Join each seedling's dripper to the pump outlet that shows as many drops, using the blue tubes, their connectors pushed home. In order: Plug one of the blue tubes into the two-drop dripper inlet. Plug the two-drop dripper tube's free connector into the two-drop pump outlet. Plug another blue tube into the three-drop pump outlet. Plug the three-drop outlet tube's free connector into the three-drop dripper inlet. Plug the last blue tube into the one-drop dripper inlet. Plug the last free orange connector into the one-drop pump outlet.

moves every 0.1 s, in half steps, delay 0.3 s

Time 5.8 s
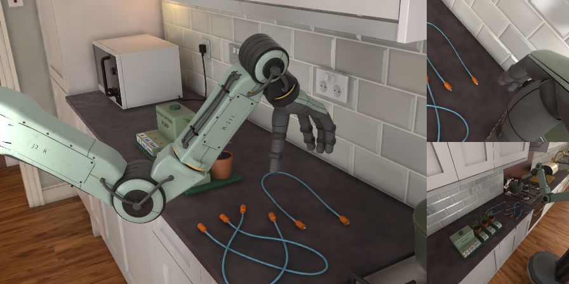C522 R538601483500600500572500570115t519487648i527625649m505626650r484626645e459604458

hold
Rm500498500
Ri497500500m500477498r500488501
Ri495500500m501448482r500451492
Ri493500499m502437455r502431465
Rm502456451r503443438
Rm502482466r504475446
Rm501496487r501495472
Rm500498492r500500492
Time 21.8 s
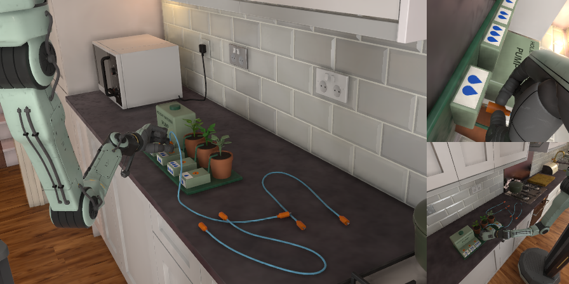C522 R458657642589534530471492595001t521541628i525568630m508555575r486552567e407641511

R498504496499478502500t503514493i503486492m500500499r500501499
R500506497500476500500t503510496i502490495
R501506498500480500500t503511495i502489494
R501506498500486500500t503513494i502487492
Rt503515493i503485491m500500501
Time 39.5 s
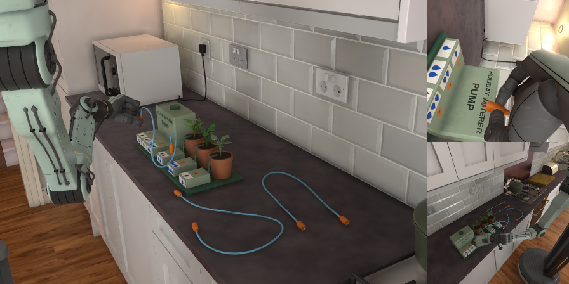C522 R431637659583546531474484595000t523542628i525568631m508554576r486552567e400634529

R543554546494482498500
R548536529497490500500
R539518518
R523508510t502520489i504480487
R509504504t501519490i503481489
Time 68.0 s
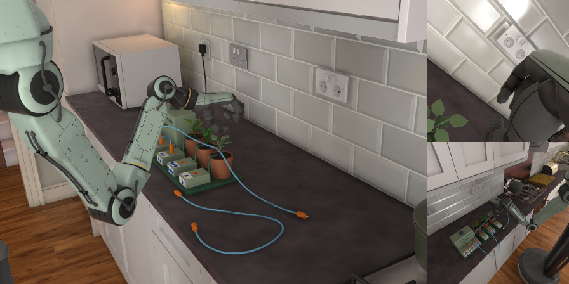C522 R512626593546589502581456539009t522536629i524576631m508553589r487549580e427646523

R568544441466482499500
R566548440466484499500
R566550440467486497500
R566550440466488495500
R566554437466490492500
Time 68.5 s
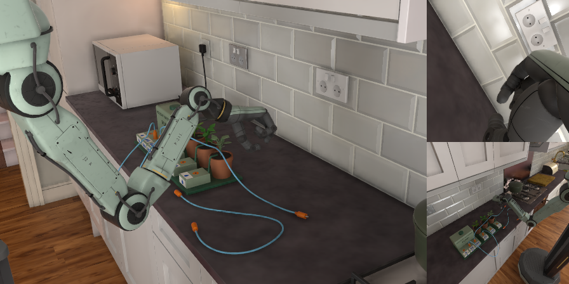C522 R533637575548586481573473563009t522536629i524576631m508553589r487549580e437646516

R566556437467494490500
R566558440473498489500
R564558443479500491500
R552554452486502495500
R537546465
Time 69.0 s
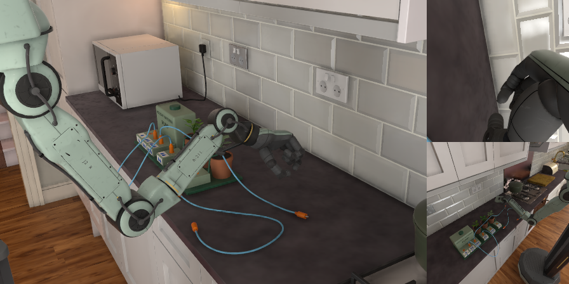C522 R552651557554574460566491574009t522536629i524576631m508553589r487549580e441646510

R519532482500500497500
R508518493
hold
R500500500500500500500
hold
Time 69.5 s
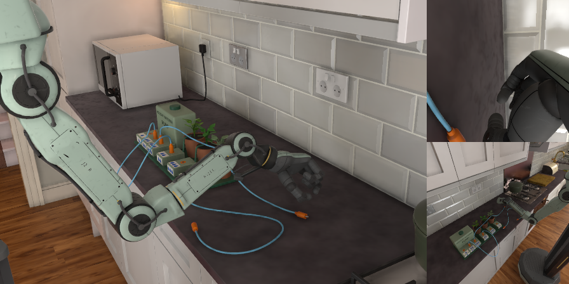C522 R563663547557568454567495575009t522536629i524576631m508553589r487549580e442647506

hold
B499500500
B490500500
B477500500
B468500500
B469500500
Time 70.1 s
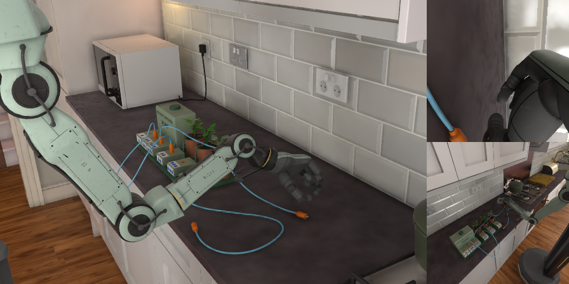C522 R563664546557568454566495575009t522536629i524576631m508553589r487549580e442647506

B480500500
hold
R508510509
hold
hold
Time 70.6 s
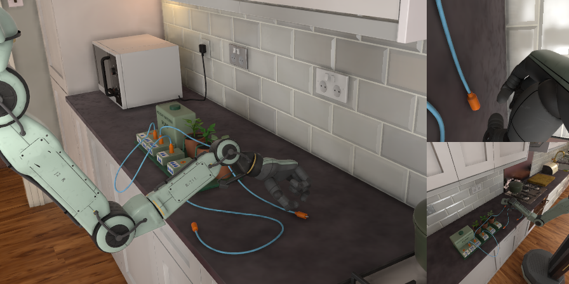C522 R552662536557568454566495575009t522536629i524576631m508553589r487549580e432647496

hold
hold
hold
hold
hold
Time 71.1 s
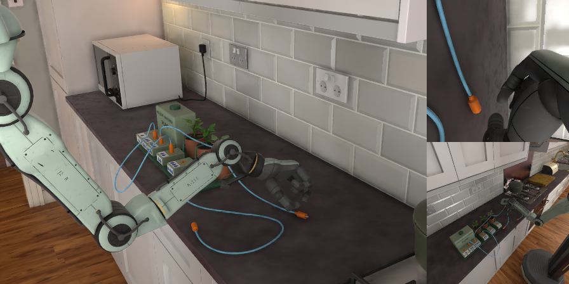C522 R553663537557568454566495575009t522536629i524576631m508553589r487549580e432647497

hold
R497504500498500499500
R498512503495502494500
R498524503490504490500
R496530505487504487500
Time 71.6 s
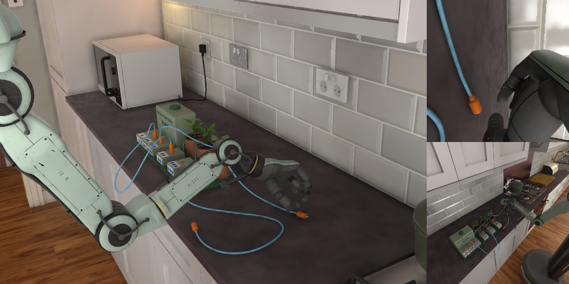C522 R553663537557568454567495575009t522536629i524576631m508553589r487549580e432647497

R496532502488504489500
R500528500493502492500
R503522500498500496500
R501516498
R501510498
